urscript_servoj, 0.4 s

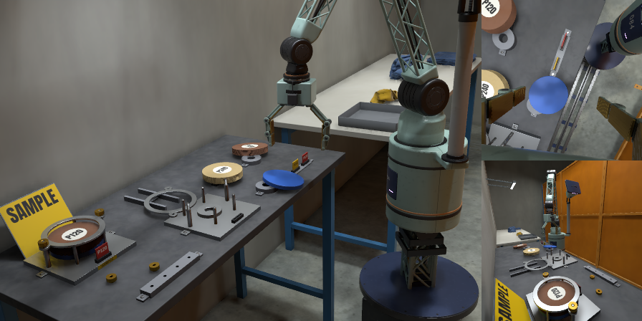R joints -20 18 130 0 31 -48, 531 182 984, 1 0 -100, -93 38 -1, 176. Torso joints 66. Base. Camera 735 1901 1619, 0 -93 -36, -100 2 -6
servoj([-0.3492, 0.3153, 2.2718, -0.0029, 0.5443, -0.8296])
rq_move(1)
set_torso([0.066])
set_base([0.000, 0.000, 0.0000])

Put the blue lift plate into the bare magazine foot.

servoj([-0.3664, 0.3217, 2.2816, -0.0559, 0.4846, -1.0303])
set_base([0.000, 0.000, -0.0001])
